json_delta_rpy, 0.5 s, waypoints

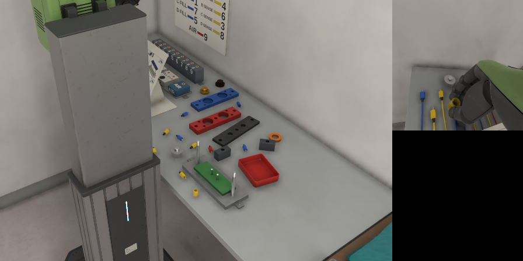R 703 -277 145, 11 18 -98, 85 -52 0, 10, tips 15 33 124, 25 58 126, 7 58 125, -10 43 56. Base. Camera -1087 427 1085, 64 -48 -60, -59 -81 2

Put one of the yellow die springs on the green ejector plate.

{"arm": {"position": {"x": -10.9, "y": 2.3, "z": 13.0}, "rotation": {"roll": 0.4, "pitch": -0.7, "yaw": -0.6}, "grip": 0.00, "thumb": {"thumb_x": 1.7, "thumb_y": 12.1, "thumb_z": -3.5}, "index": {"index_x": -3.0, "index_y": -10.0, "index_z": -4.0}, "middle": {"middle_x": -0.2, "middle_y": -4.4, "middle_z": -1.7}, "ring": {"ring_x": 0.0, "ring_y": 0.1, "ring_z": 0.0}}}
